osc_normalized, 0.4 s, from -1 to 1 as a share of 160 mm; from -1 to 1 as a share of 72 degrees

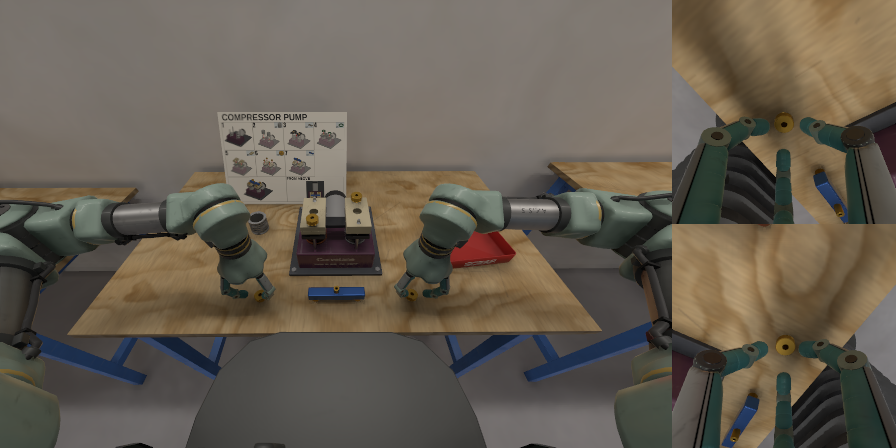R 374 -183 52, 1 0 -100, -100 2 -1, 40, tips 0 -29 146, 25 13 146, -23 13 146. L 371 187 53, 0 0 -100, 100 -2 0, 40, tips 0 29 146, 23 -14 146, -24 -15 146. Base. Head 0 45. Camera 107 0 531, 70 0 -71, 0 -100 0

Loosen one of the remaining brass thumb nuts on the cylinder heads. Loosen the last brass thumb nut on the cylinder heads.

[0.172, 0.127, 0.504, 0.006, -0.002, -0.321, 0.36, 0.000, 0.000, 0.000, 0.000, 0.000, 0.000, -0.006, 0.004, 0.006, 0.122, -0.161, 0.514, -0.001, -0.001, -0.378, 0.36, 0.000, 0.000, 0.000, 0.008, 0.003, 0.006, 0.000, 0.000, 0.000, 0.000, 0.000, 0.000, 0.000, 0.000]
